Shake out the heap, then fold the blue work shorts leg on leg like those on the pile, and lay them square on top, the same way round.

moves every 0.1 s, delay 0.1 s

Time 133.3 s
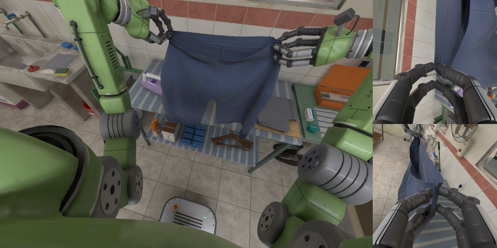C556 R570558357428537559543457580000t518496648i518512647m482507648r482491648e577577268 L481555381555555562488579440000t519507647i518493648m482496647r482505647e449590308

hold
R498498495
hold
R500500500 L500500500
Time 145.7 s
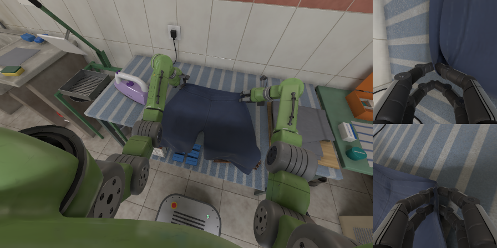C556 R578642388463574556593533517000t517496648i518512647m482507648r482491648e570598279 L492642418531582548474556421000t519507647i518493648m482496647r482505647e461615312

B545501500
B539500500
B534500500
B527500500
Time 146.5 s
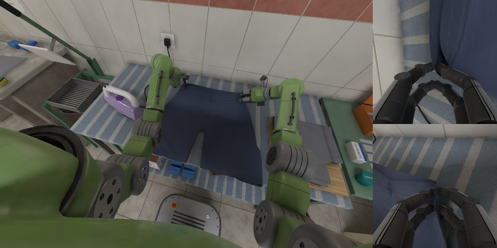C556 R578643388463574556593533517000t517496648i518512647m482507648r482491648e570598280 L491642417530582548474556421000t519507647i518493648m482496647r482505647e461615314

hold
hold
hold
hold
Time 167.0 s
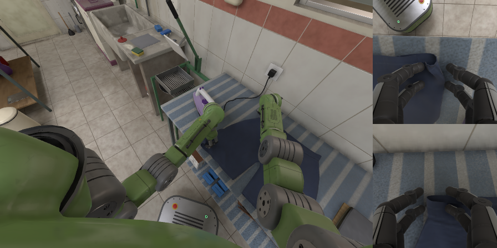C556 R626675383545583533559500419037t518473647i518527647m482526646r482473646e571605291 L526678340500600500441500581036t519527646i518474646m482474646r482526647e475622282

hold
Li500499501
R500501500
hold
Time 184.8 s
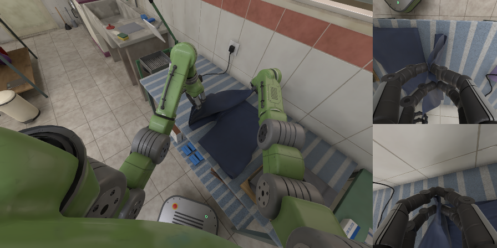C556 R606643413529572562553542426000t518498646i518506648m482515645r482498646e567592298 L512625364523597508442507581000t518497644i518481644m482497646r482511646e470602297

hold
R501500496 L502500495
R502501495e501505499 L506501490499500500500
R504502492499500499500e502508498 L510502484497500500500e502497494
R505502491e502507497 L512503481497500499500
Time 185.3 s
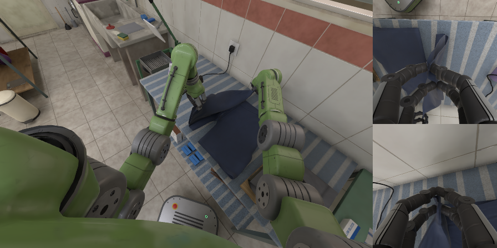C556 R606644412529572562553542426000t518498646i518506648m482515645r482498646e567593298 L513625363523597508442507581000t518497644i518481644m482497646r482511646e471602296

R506503490 L514504479497500499500
R506504490499500499500 L514505479497501499500
R506503490 L513505480496501499500
R506503491499500499500 L513506480496500499500
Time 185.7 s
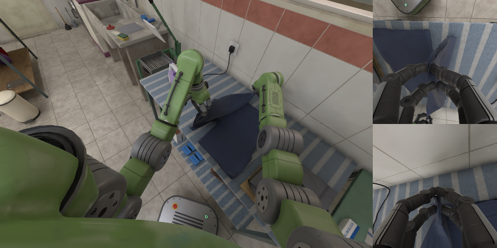C556 R608646409530573561553540426000t518498646i518506648m482515645r482498646e568597296 L518628355524597504442511581000t518497644i518481644m482497646r482511646e471603292

R505505491499500499500 L514506479496500499500
R505504491 L514507479496501499500
R506504490500501499500 L513507480496501499500
R506504490499501498500 L512507480496500500500
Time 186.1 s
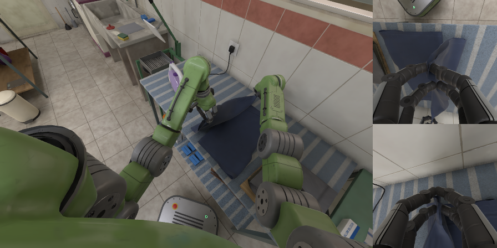C556 R611648405531573560554539425000t518498646i518506648m482515645r482498646e568599293 L524631347525597498443516580000t518497644i518481644m482497646r482511646e472603288

R505504491 L513507480496500500500
R505505491499500499500 L513508480496501499500
R505506491499500499500 L513509480496501499500
R505505491 L512509481496500499500
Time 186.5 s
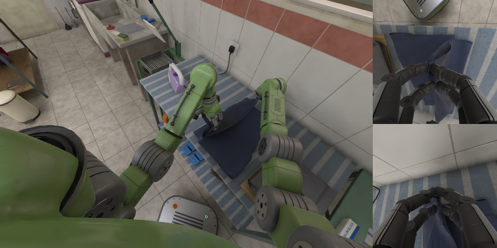C556 R613650402533573559554537424000t518498646i518506648m482515645r482498646e568601291 L530634339526596493443521580000t518497644i518481644m482497646r482511646e473604285

R505504492499500499500 L513509481496500499500
R505505492499500499500 L512510481496500499500
R505506492499500498500 L512511480496501499500
R505506491 L512511481496501499500
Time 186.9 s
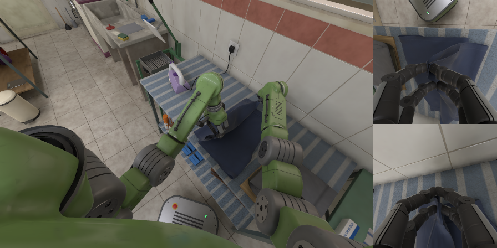C556 R616653399534574558555535424000t518498646i518506648m482515645r482498646e569603289 L535638331526596488444526578000t518497644i518481644m482497646r482511646e473606283

R505506491499500499500 L512511482496501500500
R504506492499500499500 L512512482496501500500
R504506493499500499500 L512512482497501500500
R504507493499500498500 L511513482497501499500
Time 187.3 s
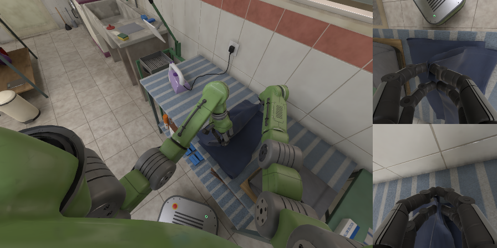C556 R618656396535574557555533423000t518498646i518506648m482515645r482498646e569605287 L540643324526595482445530578000t518497644i518481644m482497646r482511646e475608281

R504506493499501498500 L511514483496501499500
R504506492498501498500 L510515483496500500500
R504507493 L510515483496500500500
R504508493499500499500 L510515484497501500500
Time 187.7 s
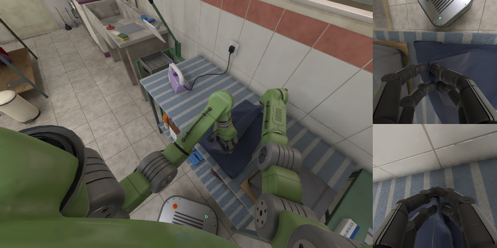C556 R620659393537574555555530422000t518498646i518506648m482515645r482498646e569607286 L545649317526594477445534577000t518497644i518481644m482497646r482511646e475611279

R503507493499500499500 L510516484497501500500
R503507493499500498500 L510517485497501500500
R504507493499500498500 L509517485496501500500
R504508494498500499500 L509517486496501499500
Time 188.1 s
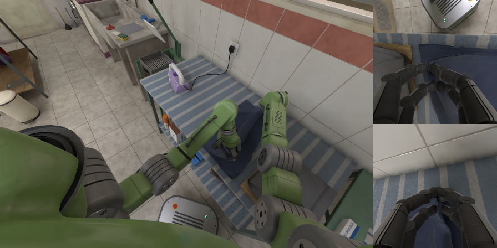C556 R622662391538575554556528422000t518498646i518506648m482515645r482498646e569608285 L550656310525593473446537576000t518497644i518481644m482497646r482511646e477614278

R503507494498500499500 L509518486496501499500
R502507495 L508518486497501500500
R502506495500500499500 L506514489497500500500
R501504496500500499500 L504510492
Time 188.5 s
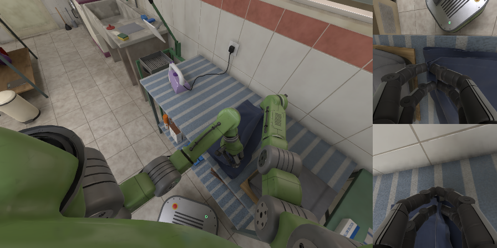C556 R623666389539575553557525421000t518498646i518506648m482515645r482498646e570610284 L554664305525591467447541574000t518497644i518481644m482497646r482511646e478617277

L502506495
hold
R499499499
hold
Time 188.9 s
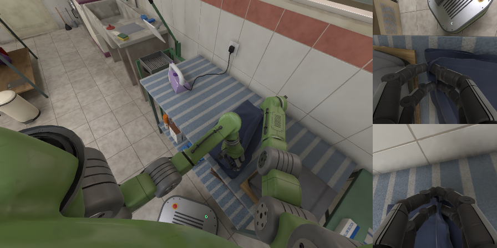C556 R624667388540575553557525421000t518498646i518506648m482515645r482498646e570610284 L555667303525591466447542574000t518497644i518481644m482497646r482511646e479618277

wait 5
R500499499501500501500 L499501497
R501500498502500502500 L500503495
R502502496504500503500 L502506493500501500500
R503503495505500505500 L503508492
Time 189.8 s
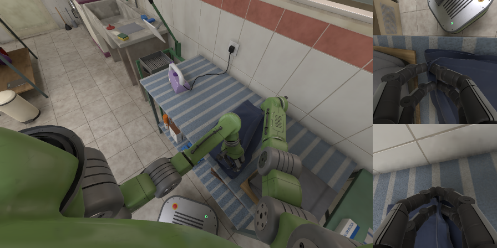C556 R624668388539575553556526422000t518498646i518506648m482515645r482498646e570611283 L555667302525591466447542574000t518497644i518481644m482497646r482510646e478618277

R503503495506500505500 L503508491500500501500
R503503495506500505500 L503508491501500501500
R502502496505500504500 L502507492
R502501497503500503500 L501505494
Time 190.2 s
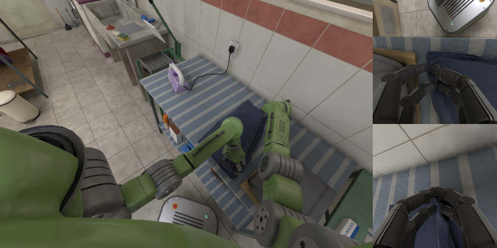C556 R625670386534573559554536424000t518498646i518506648m482515645r482498646e571613280 L557671299524591466447541574000t518497644i518481644m482497646r482510646e479620276

R500499499502500502500
L499501498
L498500498
R500499499
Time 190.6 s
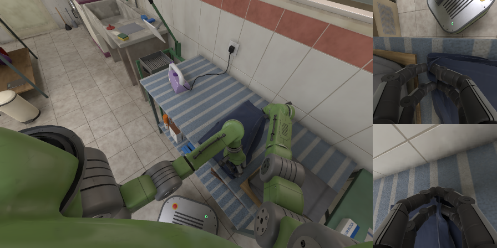C556 R626670386531573561553540425000t518498646i518506648m482515645r482498646e572614278 L557672298524591467447541574000t518497644i518481644m482497646r482510646e479620275

hold
Ri500456465 Lt500477483i500536480m500539470r500459471
R499499499t500519487i500468478m500469484r500526481 L499500499t500488490i500528487m500527481r500469481
R499499498t500496497i500495493m500491496r500500496 L500500499t500510499i500510497m500501495r500493495
R499499497500499500500t500482500i500515499m500508501r500480501 L501500499t500525502i500496502m500481500r500512500
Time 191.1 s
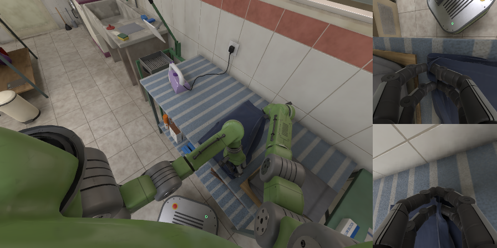C556 R626670385531573561553540425000t518497646i518507648m482515645r482498646e572614278 L557672298524591467447541574000t518497644i518481644m482497646r482511646e479620275

Rt500480501i500519500m500511502r500477501 Lt500526503i500491503m500478501r500515501
R499499498i500518502m500514502r500477501 L500499499500499500500t500523503i500488504m500477503r500518502
Rm500508501r500489501 Lt500508501i500494501m500489501r500509501
Rm500502500r500497500 Lt500501500m500498500r500503500
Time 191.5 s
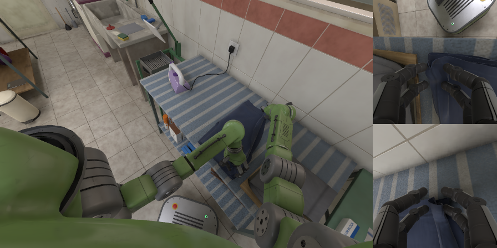C556 R626670385530573561554540426027t518478647i518521647m482523647r482477646e572614278 L558673298524591467447541574031t518524647i518477647m482477646r482522646e479620275

Rr500502500 Li500502500r500498500
Lt500495498i500509498m500508498r500492498
Lt500491497i500515496m500514496r500485496
Lt500490497i500515495m500514496r500486496
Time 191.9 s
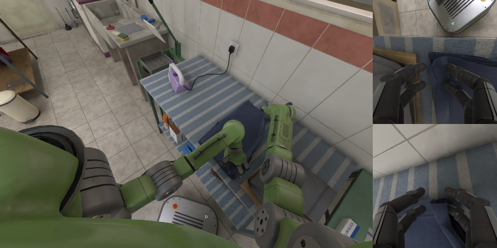C556 R626670385530573561554540426033t518476647i518525647m482525647r482475646e572614278 L558673298524591467446541574028t518524646i518480646m482478646r482521646e479620275

Lt500495499i500507498m500507498r500493498
Lt500506502i500488503m500490503r500511503
Lt500508503
hold
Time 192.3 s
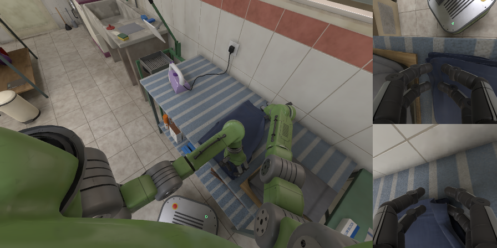C556 R626670385530573561554540426033t518476647i518525647m482525647r482475646e572614278 L558673298524591467446541574019t518520645i518484645m482483644r482516645e479620275

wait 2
Lr500503501
hold
R500498497 L499498500r500503501
R503497492501500500500 L499493501501500501500
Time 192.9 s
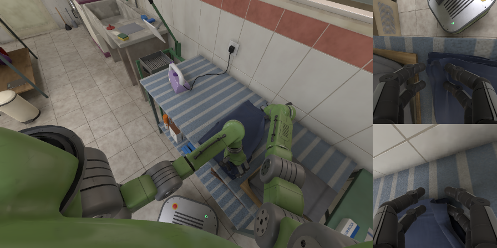C556 R626670385530573561554540426033t518476647i518525647m482525647r482475646e572614278 L558672298524591467446541574032t518524647i518476646m482476646r482524646e479620275

R508495486 L498486503503500501500
R511491480499500499500 L498477506505500502500
R511486478497500498500 L497472510506500501500r500499500
R507481477496500498500 L495472516507500501500
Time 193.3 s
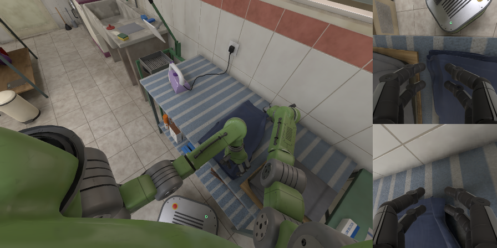C556 R629668380531573562554540426033t518476647i518525647m482525647r482475646e572615274 L558667299522593470446537575032t518524647i518476646m482476646r482526647e479618275

R502478479495500498500 L493475521507499501500
R500476480495500498500 L493477524507499501500
R499475481496500498500 L493479524506499500500
R499475481496500498500 L493479524506499500500
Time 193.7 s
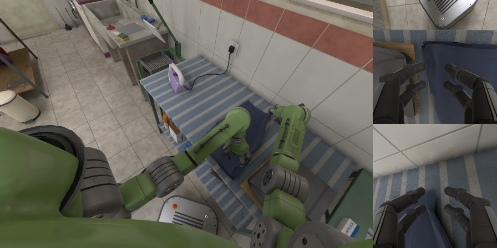C556 R631660371533575557555534424033t518476647i518525647m482525647r482475646e571615269 L556657308521596480445529578032t518524647i518476646m482476646r482525647e481614277

R498475481496500498500 L493479524505499501500
R498475481497500499500 L493479524505499501500
R498475481497500499500 L493480525505499500500
R498475481497500499500 L493480525505499500500
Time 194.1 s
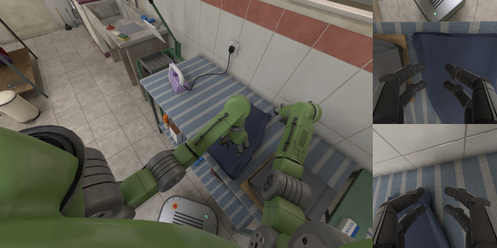C556 R631651363534577554556529422033t518476647i518525647m482525647r482475646e569613264 L553649318521597487443523579032t518524647i518476646m482476646r482525647e482610280

R498477482497500499500 L493481523504500500500
R498481486497500499500 L495484518504500500500
R498487490 L496490512
L498495505
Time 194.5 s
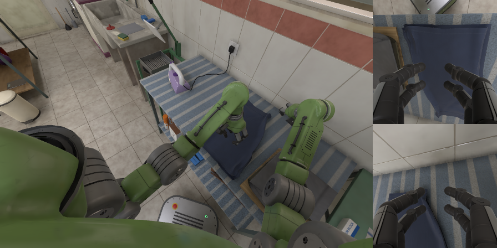C556 R631642356536579551556525421033t518476647i518525647m482525647r482475646e568611261 L551642328521597493443519580032t518524647i518476646m482476646r482525647e483606284

R499498498
L499499499
hold
B500501498
B502507487
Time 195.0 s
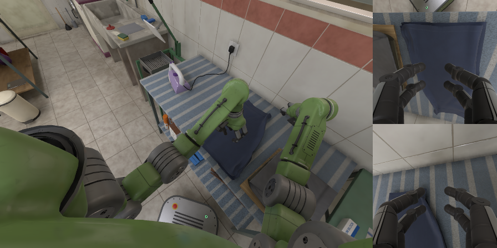C556 R630641355535579550556525421033t518476647i518525647m482525647r482475646e568610261 L551640329521597493443518580032t518524647i518476646m482476646r482525647e484605285

B505515471
B509524454
B512531442
B514537432
